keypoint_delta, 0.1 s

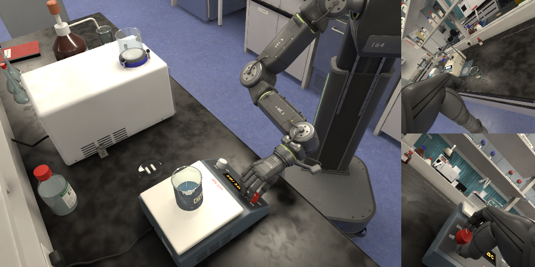R 108 710 450, -42 86 -29, -73 -51 -45, 37, tips 13 14 104, 18 64 105, 3 64 105, -10 64 102, -24 66 92. L 474 496 363, 0 100 0, 18 0 98, 81, tips 13 10 103, 18 -89 104, 3 -90 105, -11 -90 102, -24 -88 86. Camera 789, -4 72 69, 100 5 0

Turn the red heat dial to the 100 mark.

R504492503503502501496497497t500499500i499502500m501501500r500502500l500501500 L500500500
